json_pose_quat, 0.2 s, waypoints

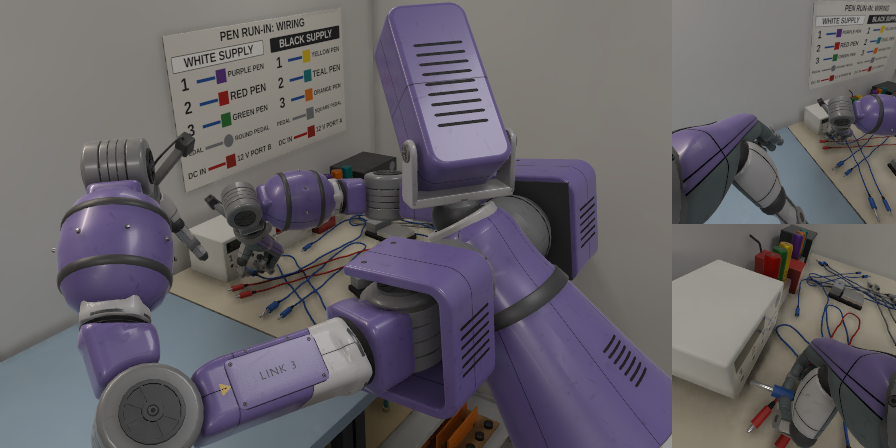R 641 -70 825, 29 20 -94, -4 -97 -22, 1, tips 17 35 106, 19 56 108, 6 45 62, -10 43 56. L 451 232 1077, -8 -49 -87, -99 17 0, 96, tips 15 12 123, 21 -106 124, 4 -106 125, -13 -107 122. Base. Camera -259 741 1456, 58 -71 -40, -79 -62 -5
{"right": {"position": [0.641, -0.070, 0.825], "rotation": [0.107, -0.983, 0.037, -0.145], "gripper": 0.001, "thumb": [0.017, 0.035, 0.106], "index": [0.019, 0.056, 0.108], "middle": [0.006, 0.045, 0.062], "ring": [-0.010, 0.043, 0.056]}, "left": {"position": [0.451, 0.232, 1.077], "rotation": [0.197, 0.622, -0.740, 0.166], "gripper": 0.096, "thumb": [0.015, 0.012, 0.123], "index": [0.021, -0.106, 0.124], "middle": [0.004, -0.106, 0.125], "ring": [-0.013, -0.107, 0.122]}, "base": [0.000, 0.000, 0.000]}

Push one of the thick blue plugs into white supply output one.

{"right": {"position": [0.650, -0.069, 0.825], "rotation": [0.104, -0.984, 0.047, -0.133], "thumb": [0.020, 0.055, 0.093], "index": [0.024, 0.035, 0.093], "middle": [0.006, 0.045, 0.063]}, "left": {"rotation": [0.195, 0.623, -0.740, 0.160]}, "base": [0.000, 0.000, 0.001]}
